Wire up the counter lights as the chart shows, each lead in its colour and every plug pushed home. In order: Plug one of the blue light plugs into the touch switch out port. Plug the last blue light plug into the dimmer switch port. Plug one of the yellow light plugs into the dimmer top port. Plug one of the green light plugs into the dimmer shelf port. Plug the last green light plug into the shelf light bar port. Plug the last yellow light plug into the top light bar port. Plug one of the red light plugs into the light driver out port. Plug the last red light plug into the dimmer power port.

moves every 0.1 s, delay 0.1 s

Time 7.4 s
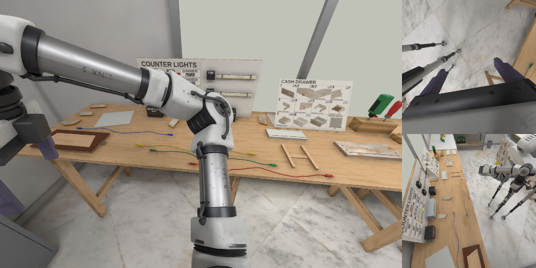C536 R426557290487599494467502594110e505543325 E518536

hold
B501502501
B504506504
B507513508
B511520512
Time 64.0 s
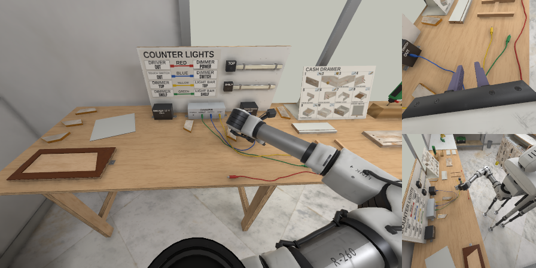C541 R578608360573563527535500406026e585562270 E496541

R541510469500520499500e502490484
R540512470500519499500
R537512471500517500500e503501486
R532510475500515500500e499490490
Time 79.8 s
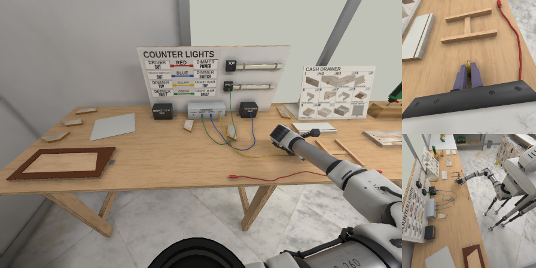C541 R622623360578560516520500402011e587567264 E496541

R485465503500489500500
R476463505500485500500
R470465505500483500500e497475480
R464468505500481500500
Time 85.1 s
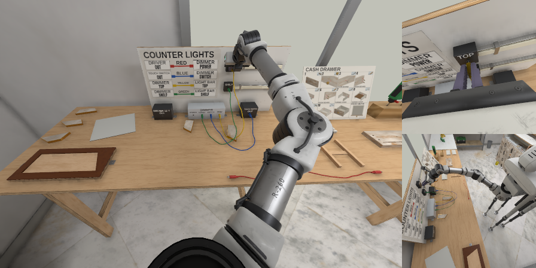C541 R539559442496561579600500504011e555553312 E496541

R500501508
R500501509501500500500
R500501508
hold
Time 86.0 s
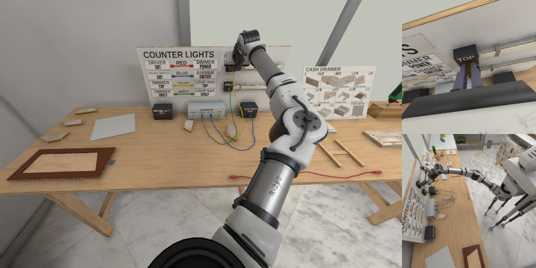C541 R539559443496560580600500504011e555553312 E496541

hold
hold
R500500499499499500515
hold
hold
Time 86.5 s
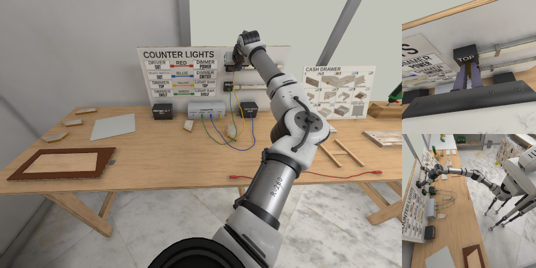C541 R539559443496560580600500505011e554554312 E496541

hold
R500500500
hold
hold
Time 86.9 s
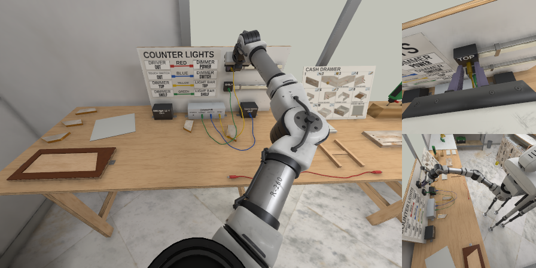C541 R539559443496560580600500505026e554553312 E496541

hold
R501497493
R501493484500499500500
R501488472500495500500
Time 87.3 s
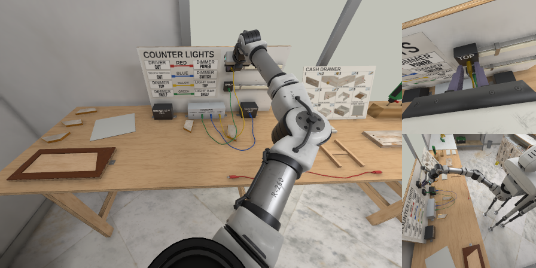C541 R539558440495561579600500505026e557553310 E496541

R500487463499492500500
R501492457499488499500
R500500454499484499500
R501512452499481500500
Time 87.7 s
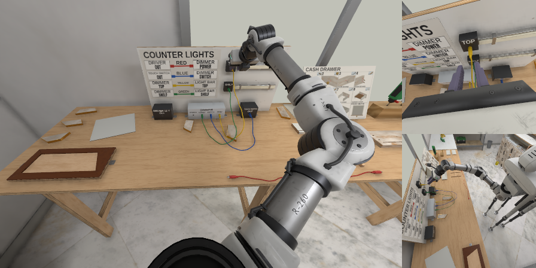C541 R539555421481562576597499525026e569554297 E496541

R502521452499479500500
R503527452498479500500
R502528452498479499500
R502529451498479499500
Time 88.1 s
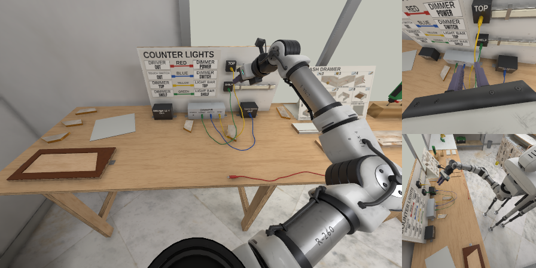C541 R540566400460563567586499552026e581567284 E496541

R503530451499479499500
R503530451499479500500
R503531451498478500500
R503530451498478499500
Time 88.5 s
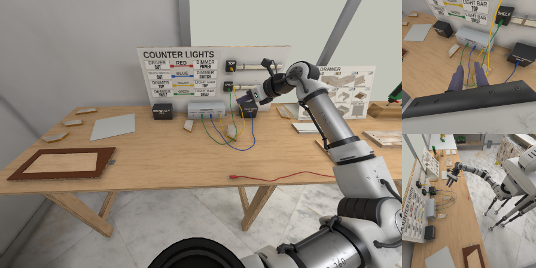C541 R542579380443565551566500575026e586581272 E496541

R503530451499479499500
R503531451499479499500
R504532451499479498500
R504533452499479498500
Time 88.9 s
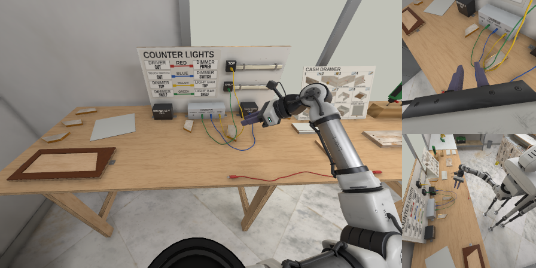C541 R543592359432566532542499591026e588594262 E496541

R504534453499479499500
R505535454499479499500
R505535455499479498500
R504533458499480498500e498513482
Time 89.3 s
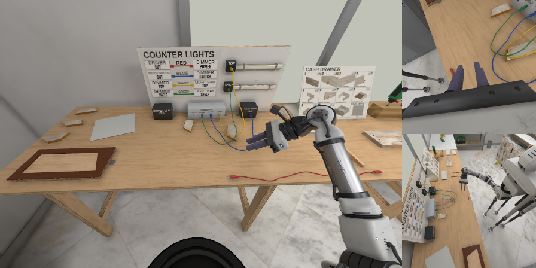C541 R545604342428568514518499598026e587604253 E496541

R504529463499482499500e501501479
R503522472499487499500e503491481
R503514481499491499500e504486485
R502507491e503489492
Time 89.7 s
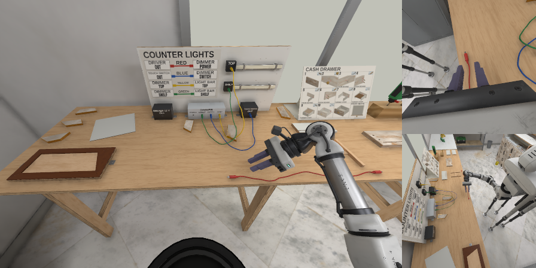C541 R547614330427569498497500600026e588602246 E496541

hold
hold
R500500500
R499501500500500500494
R493505500
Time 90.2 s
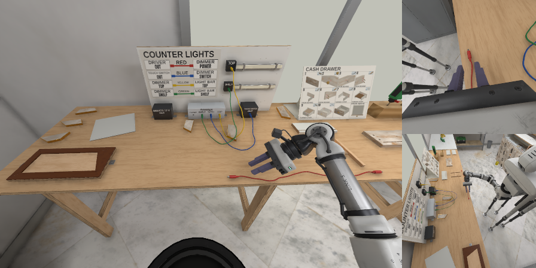C541 R547614329427569498497500600026e588601245 E496541

R485511500500499500500
R475517499
R470521500500499500500
R473522500500499500500
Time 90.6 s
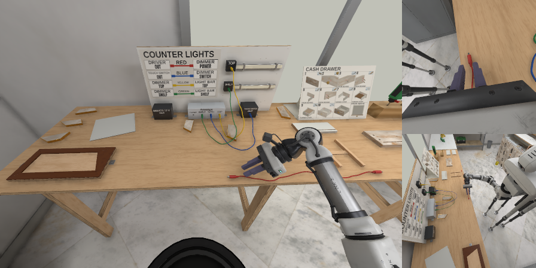C541 R536622329428569496495500600020e587606245 E496541

R480520500
R488515500
R495509499
R499505500
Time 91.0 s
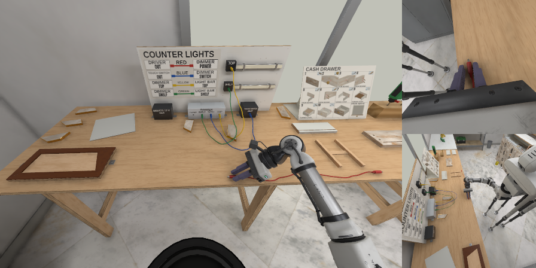C541 R531627329427569496495500600019e585610245 E496541

R500502500
hold
hold
R499502500500500500480
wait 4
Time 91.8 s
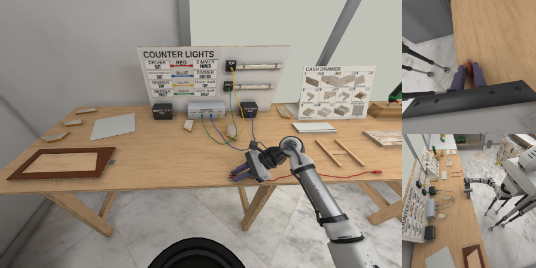C541 R531627329427568496495500600011e585610245 E496541

R500502501
hold
hold
R498494502500501500500
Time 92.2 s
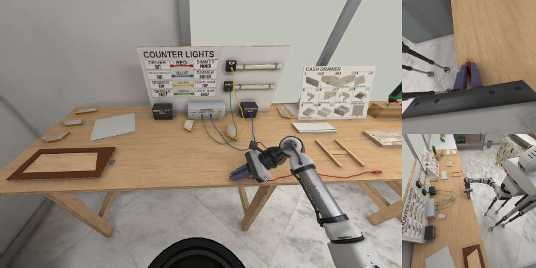C541 R531627329427568496495500600011e585610245 E496541

R495486503500503500500
R490475504500507500500
R485469505500511500500
R476470508500515500500
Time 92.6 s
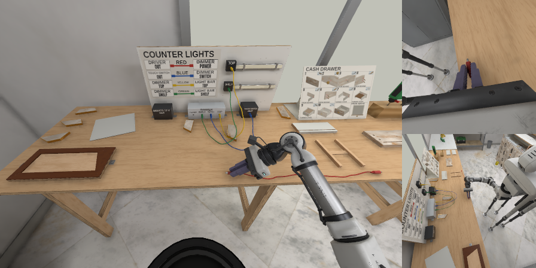C541 R526616331428569505507500600011e586606245 E496541

R468475511500518500500
R463479513500519501500
R460482514500519501500
R459484514500520501500
